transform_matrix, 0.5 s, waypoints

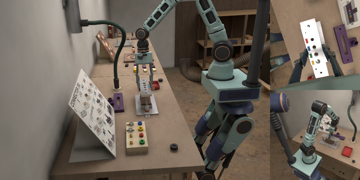R 445 -36 990, 0 17 -98, 100 1 0, 55. Base. Camera 515 1208 1503, -1 -92 -40, -100 3 -5
matrix: -0.010 1.000 -0.001 0.445 0.985 0.010 0.174 -0.036 0.174 0.001 -0.985 0.990; gripper: 0.055
base: 0.000 0.000 0.000

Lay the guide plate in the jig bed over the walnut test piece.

matrix: -0.011 1.000 -0.001 0.444 0.984 0.011 0.179 -0.025 0.179 0.001 -0.984 0.983; gripper: 0.046
